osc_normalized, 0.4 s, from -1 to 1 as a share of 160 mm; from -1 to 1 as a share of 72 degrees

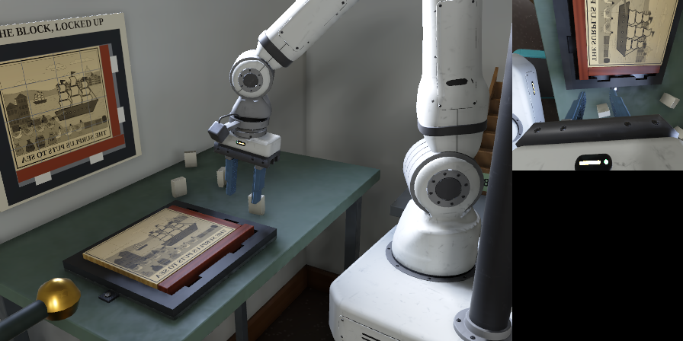R 363 165 82, 13 2 -99, 98 17 13, 44. Base. Camera -201 803 461, 60 -71 -37, -78 -63 -4

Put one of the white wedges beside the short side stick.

[0.141, -0.370, -0.017, -0.008, 0.090, 0.041, 0.21, 0.000, 0.000, 0.000]
